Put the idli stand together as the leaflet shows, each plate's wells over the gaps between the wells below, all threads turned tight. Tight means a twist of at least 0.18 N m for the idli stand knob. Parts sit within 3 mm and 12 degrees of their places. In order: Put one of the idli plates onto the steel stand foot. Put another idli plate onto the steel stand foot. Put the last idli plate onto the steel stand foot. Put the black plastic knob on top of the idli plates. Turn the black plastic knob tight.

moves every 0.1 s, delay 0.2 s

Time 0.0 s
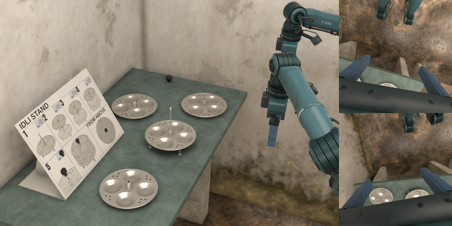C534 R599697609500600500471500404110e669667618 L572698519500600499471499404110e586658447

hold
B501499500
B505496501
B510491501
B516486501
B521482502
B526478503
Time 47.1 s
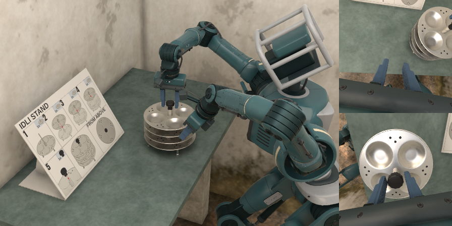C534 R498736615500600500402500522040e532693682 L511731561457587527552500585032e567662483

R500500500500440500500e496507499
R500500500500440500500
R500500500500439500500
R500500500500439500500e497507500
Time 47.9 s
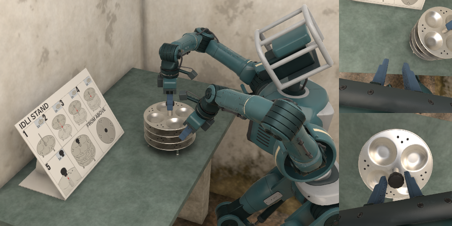C534 R498736616500600500510500401040e529699682 L510731561457587527552500585032e567662483

R500500500
hold
hold
R500501500500525500500e503494501
R500502500500549500490
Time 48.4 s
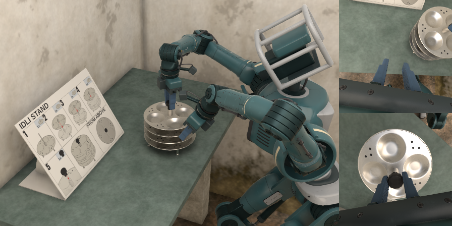C534 R498737616500600500541500409030e529701682 L511731561458587527552500585032e567662483

R500502500500559500500
R500502500500560500500
R500502500500560500500e504491500
R500502500500560500500
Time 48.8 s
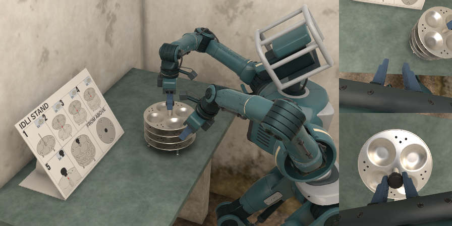C534 R498737616500600500485500401030e530699682 L511731561458587527552500585032e567662483

R500502500500560499500
R500502500500560499500
R500502500500561499500e504490499
R500502500500560499500
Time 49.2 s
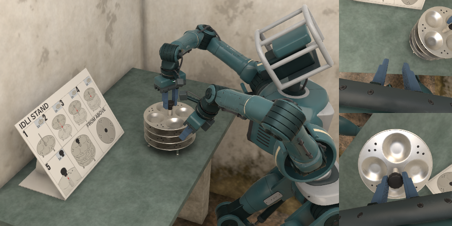C534 R498737616500600500414500450030e531695682 L511731561458587526552500585032e567662483

R500502500500560499500
R500502500500560499500
R500502500500560499500e504491499
R500502500499561499500
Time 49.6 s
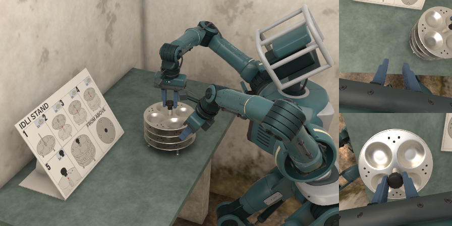C534 R498737616499600500407499536030e533692682 L511731561457587527552500585032e567662483

R500502499499561499500
R500503499499560499500e505490498
R500503499499560499500
R500503499499560499500
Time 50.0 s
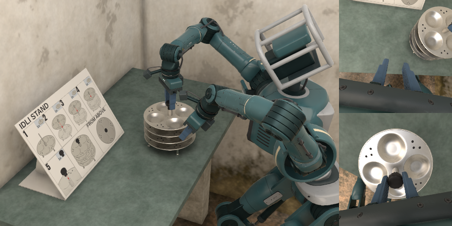C534 R498737616499600501470499595030e534688681 L511731561457587527552500585032e567662483

R500503499499560500500
R500503499499560500500e506489498
R500503499499560500500
R500503499499560500500
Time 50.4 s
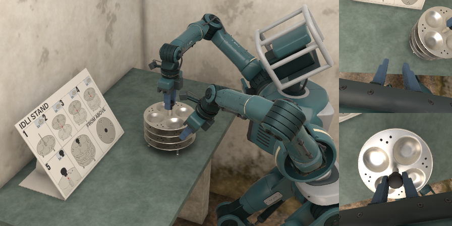C534 R498737616500600501555499583030e536683680 L511731561458587526552500585032e567662483

R500503499499560500500
R500502499499556500510e507488496
R500502499499536500509
R500500500
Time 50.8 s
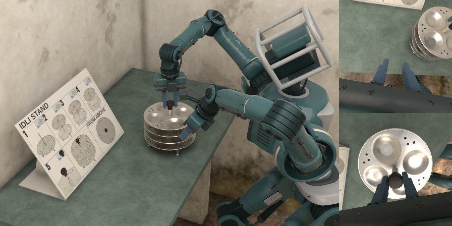C534 R498737616500600501598500520030e539679679 L511731561457587527552500585032e567662483

R500498500
hold
hold
hold
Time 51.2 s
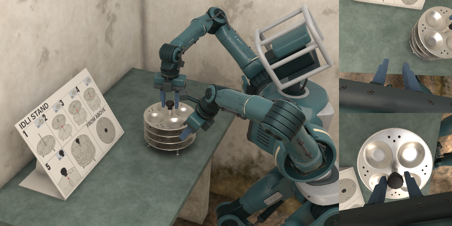C534 R498737616500600500597500477039e540676678 L511731561458587526552500585032e567662483

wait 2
R500500500500476500500
R500500500500451501500
R500501501500441501500
R500501501500440500500e495510503
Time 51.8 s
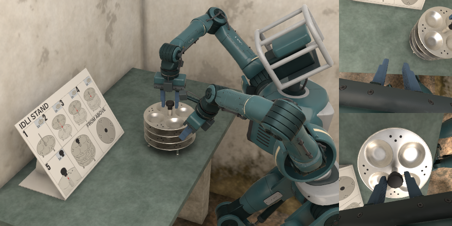C534 R498737615500600500600500491039e540677678 L511731561458587527552500585032e567662483

R500500500501440500500
R500500499500440501500
R500500500500440500500
R500500501500440500500
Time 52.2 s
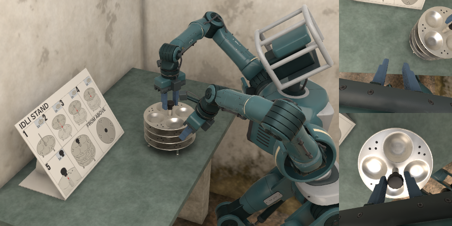C534 R498737616500600500570500571039e537682680 L511731561458587526552500585032e567662483

R500500500500440500500e496508502
R500501500500440501500
R500500500500440501500
R500500500500440500500e496509501
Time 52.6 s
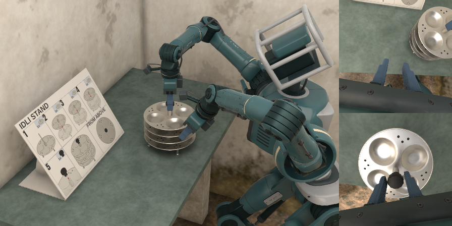C534 R498737616500600500489500599039e535687681 L510731561458587527552500585032e567662483

R500500500500440500500
R500500500500440500500
R500500500500440500500e496507500
R500500500500440500500
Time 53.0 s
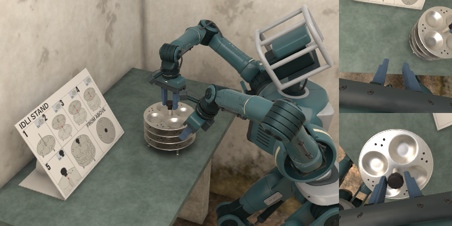C534 R498737616500600500416500554039e533691682 L511731561458587526552500585032e567662483

R500500500500440500500
R500501500500441500500e497508501
R500500501500441500500
R500500500500440500500
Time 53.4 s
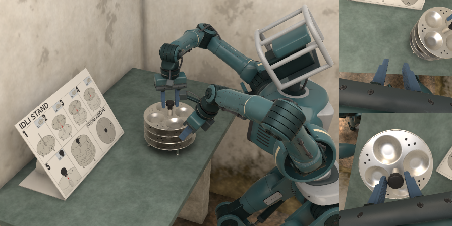C534 R498737616500600500405500468039e531695682 L511731561457587527552500585032e567662483

R500500500500440500500e497507500
R500500500500440500500
R500500500500440500500
R499501500500444500484e498505500
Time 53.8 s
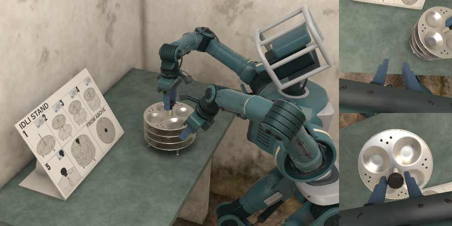C534 R498737616500600500455500411039e530698682 L511731561458587527552500585032e567662483

R500501500500465500500
R500500500500487500500
hold
hold
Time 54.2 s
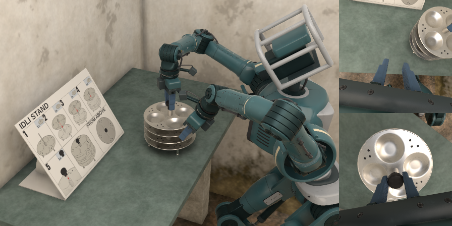C534 R498737616500600500535500406032e529700682 L510731561458587527552500585032e567662483

hold
R500500500500525500490
R500501500500550500500
R500502500500560500500
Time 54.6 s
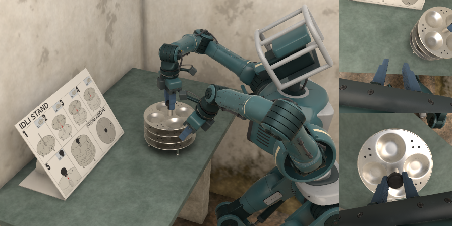C534 R498737616500600500536500407030e529700682 L510731561458587527552500585032e567662483

R501502500500560500500e504492501
R501502500500560500500
R500502499500560500500
R500502499500560499500e503491499
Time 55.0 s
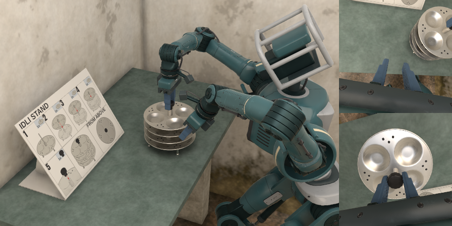C534 R498737616500600500451500413030e530698682 L510731561458587527552500585032e567662483

R500502499500560499500
R500502499500560499500
R500502499500560499500
R500502499500560499500e504491499
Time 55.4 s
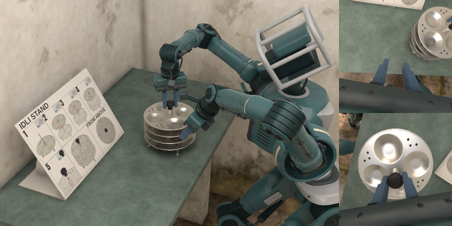C534 R498737616500600500401500483030e532695682 L511731561457587527552500585032e567662483

R500502500500560499500
R499502500500561499500
R499502500500560499500e504491499
R499502500499560499500
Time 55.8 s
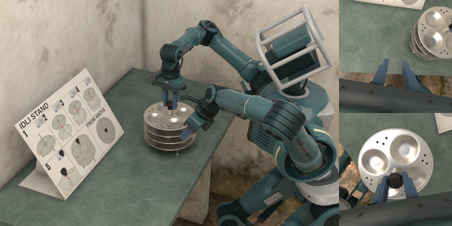C534 R498737616499600500418499557030e533691682 L511731561458587526552500585032e567662483

R499502500499560499500
R499502500499560500500e505490498
R500502500499561500500
R500502500499561500500
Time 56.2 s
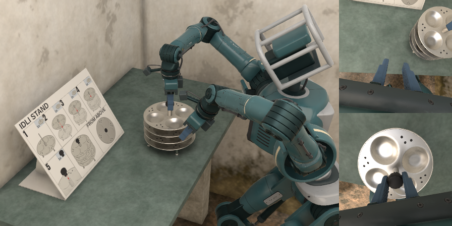C534 R498737616500600501493499600030e535687681 L511731561457587527552500585032e567662483

R500502500499560500500e506490498
R500502501499560500500
R500502501499560500500
R500502500499560500500
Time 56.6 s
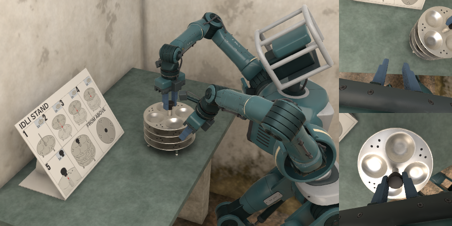C534 R498737615500600501580500560030e537682680 L511731561458587527552500585032e567662483

R500502500500556500510e507487496
R501501501500535500509
R501500501500513500500
hold
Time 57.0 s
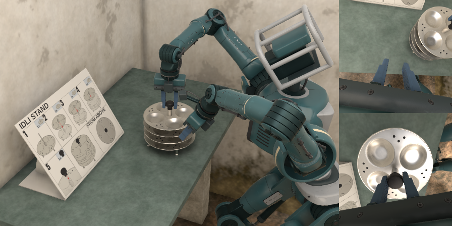C534 R498737615500600500599500488032e539678678 L510731561458587527552500585032e567662483

hold
hold
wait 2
R500500500500475500500
R500500500500451500500
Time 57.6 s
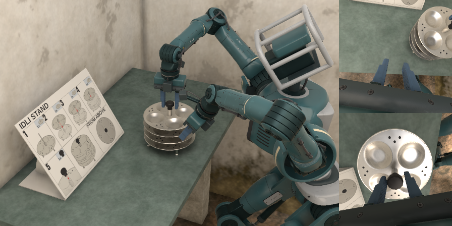C534 R498737616500600500597500477039e540677678 L510731561458587527552500585032e567662483

R499500500500441500500
R500500500500441501500e495510504
R500500500500440501500
R500500500500440500500
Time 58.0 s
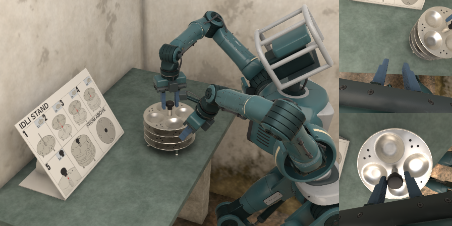C534 R498737616500600500590500543039e538681680 L510731561458587527552500585032e567662483

R499500500500440500500
R500500500500440500500e496509502
R500500500500441500500
R500500500500440500500
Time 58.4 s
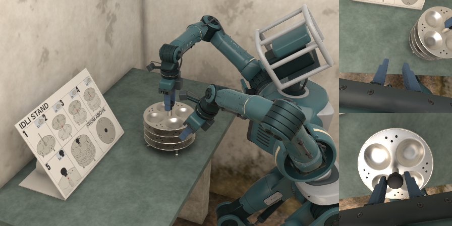C534 R498737616500600500524500597039e535686681 L510731561458587527552500585032e567662483

R500500500500440500500e497508502
R500500501500440500500
R500500500500440500500
R500500500500440500500e497508502
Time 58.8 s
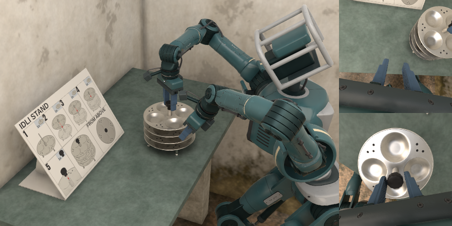C534 R498737616500600500440500580039e534689682 L510731561458587526552500585032e567662483

R500500500499441500500
R500500500500440500500
R500501500500440500500e497507501
R500500500500440500500
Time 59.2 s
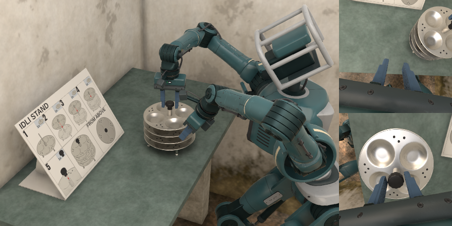C534 R498737616500600500401500515039e532693682 L511731561457587527552500585032e567662483

R500500500500441500500
R500500500500440500500
R500500500500440500500e498505500
R500500500500440500500
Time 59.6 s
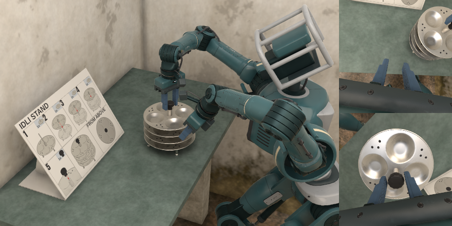C534 R498737616500600500434500425039e530697682 L510731561457587527552500585032e567662483

R500500500500440500500
R500500500500445500461
R500500500500465500500
hold
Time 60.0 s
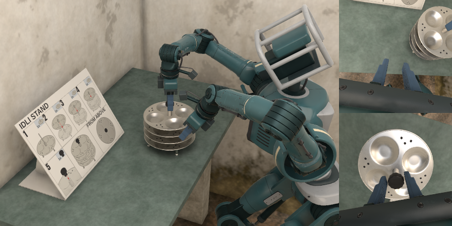C534 R498737616500600500506500400039e529700682 L511731561458587527552500585032e567662483

R500500500500498500500
hold
hold
R500502500500511500500
R500504500500529500500
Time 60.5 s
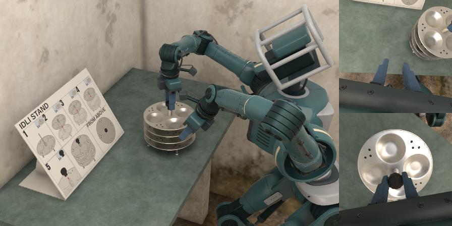C534 R498737616500600500537500407030e528701682 L510731561458587527552500585032e567662483

R500507500500542500500
R500507500500546500500
R500507500500547499500
R500507501500548499500
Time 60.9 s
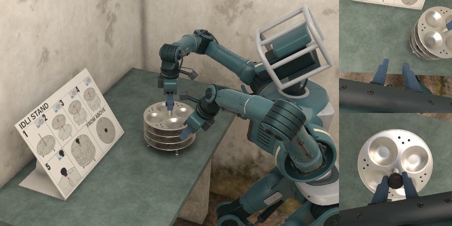C534 R498737615499600500493500400029e529701682 L511731561457586527552500585032e567662483

R500506501500547499500
R500506501500547499500
R500507501500547499500
R500507501500548499500
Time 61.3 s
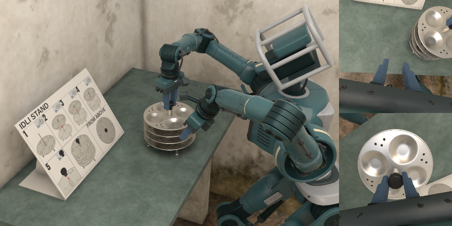C534 R498737615500600500431500427029e529699682 L511731561457587527552500585032e567662483

R500506501500548499500
R500506501500547499500
R500507501500547500500
R500507501500547499500
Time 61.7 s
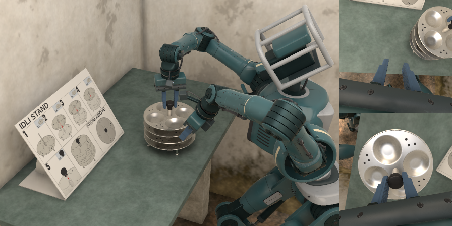C534 R498737615500600500402500480029e530698682 L511731561457587527552500585032e567662483

R501506501500548499500
R501506501500547499500
R501507501500547499500
R501507501500548499500
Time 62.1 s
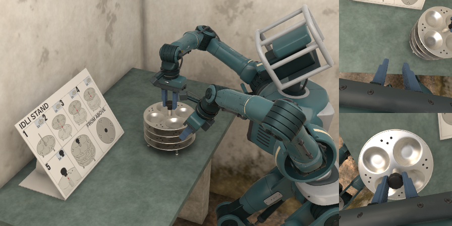C534 R498737615499600500416500555029e531697682 L511731561457587527552500585032e567662483

R501507501500547499500
R501507501500547498500
R501506500500547498500
R501507500499548499500
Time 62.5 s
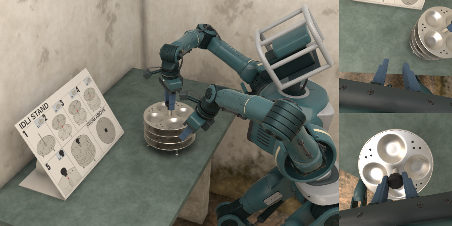C534 R498737616499600500470499595029e531695682 L511731561457587527552500585032e567662483

R501507500499547499500
R501506500499547499500
R501506500499547499500
R501506500499545499500
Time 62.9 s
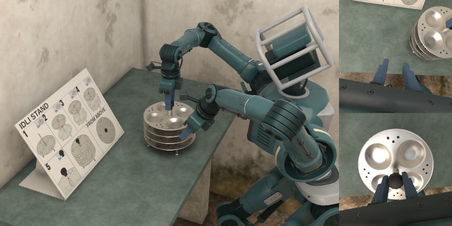C534 R498737616499600500538500592029e532693682 L511731561457587527552500585032e567662483

R501507500499538499500
R501507500500532499500
R501506500500530499500
R501506500500529499500
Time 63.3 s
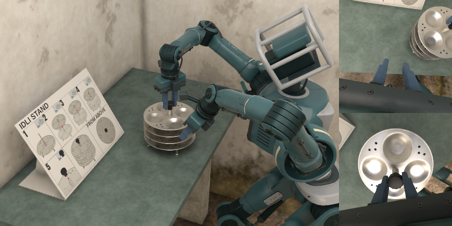C534 R498737616499600500584500555029e533691682 L511731561457587527552500585032e567662483

R501507500500529499500
R501507500500526499500
R501507500500515499500
hold
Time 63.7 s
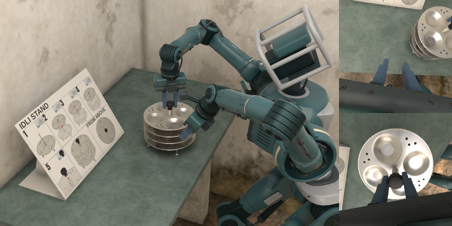C534 R498737616499600500598501521029e533690682 L511731561457587527552500585032e567662483

R501507500500502499500
hold
hold
R499500500500500500521
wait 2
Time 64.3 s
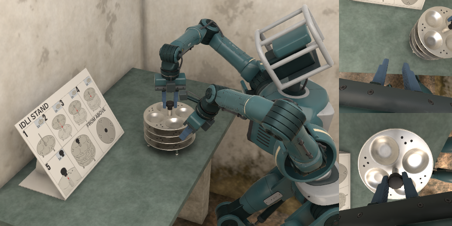C534 R498737616499600500600501509029e534690682 L511731561457587527552500585032e567662483

R501501500
hold
hold
R500497500
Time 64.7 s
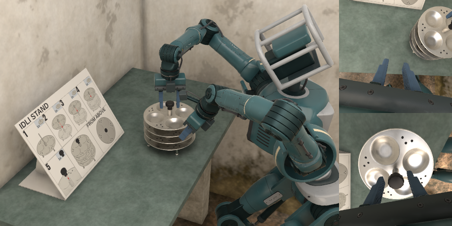C534 R497737616499600500600501509050e534690682 L511731561458587526552500585032e567662483

R500488500500501499500
R496478503500498499500
R483470514500490500500
R470469525500482500500
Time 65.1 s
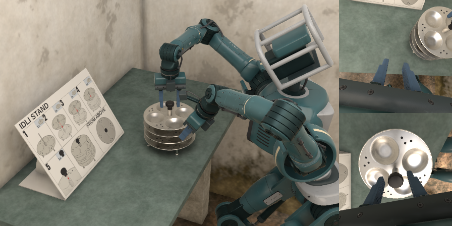C534 R498736616500600500600500508050e534689681 L510731561458587527552500585032e567662483

R459479533500475500500
R453491537500471500500
R452496539500471500500
R456496537500473501500
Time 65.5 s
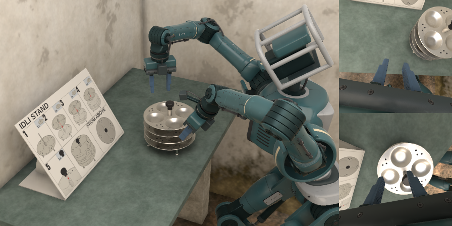C534 R486723625500600500595500532050e533688680 L511731561457587527552500585032e567662483

R465497529501478501500
R476499519501485501500
R488500509501493501500
R496500503
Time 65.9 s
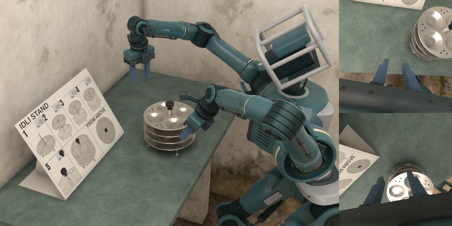C534 R468721640501600500576500565050e529691676 L510731561457587526552500585032e567662483

hold
hold
hold
hold
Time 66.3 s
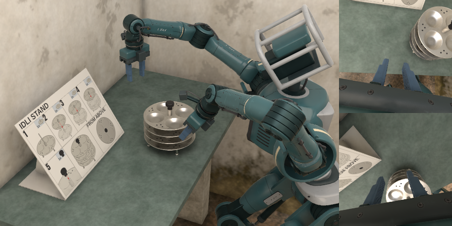C534 R465721642500600500571499570050e528691675 L511731561457587526552500585032e567662483

hold
hold
hold
hold
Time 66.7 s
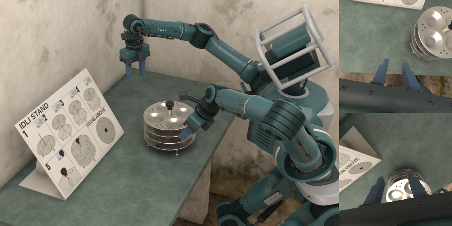C534 R465721642500600501572500570050e528691675 L510731561458587527552500585032e567662483

hold
hold
hold
hold
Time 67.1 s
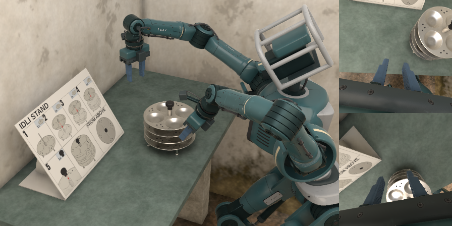C534 R465721642500600501572500570050e528691675 L510731561458587527552500585032e567662483

done
